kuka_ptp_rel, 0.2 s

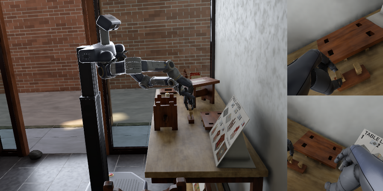R joints 44 101 -99 95 76 -47 64, 572 -125 1059, -1 26 -97, 100 3 -1, 35, tips 15 13 125, 15 81 125, 6 44 75, -10 40 66, -22 39 60. L joints 27 46 -67 76 28 -59 47, 607 68 888, 0 -26 -97, -100 -3 0, 6, tips 15 -31 125, 16 -62 126, 6 -44 65, -10 -41 58, -22 -41 52. Torso joints 632. Base. Camera 506 -1901 1565, -12 95 -28, 99 10 -6

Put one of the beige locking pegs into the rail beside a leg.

R: PTP_REL {A1 -0.03, A2 -0.01, A3 -0.01, A4 -0.05, A5 0.01, A6 0.00, A7 -0.02}
R: GRIP(34.9)
L: PTP_REL {A1 0.35, A2 2.04, A3 1.67, A4 3.77, A5 1.50, A6 -4.93, A7 0.13}
L: GRIP(0.0)
L: SET_middle({middle_x 0.1, middle_y -1.1, middle_z -1.5})
L: SET_ring({ring_x 0.1, ring_y -1.0, ring_z -1.5})
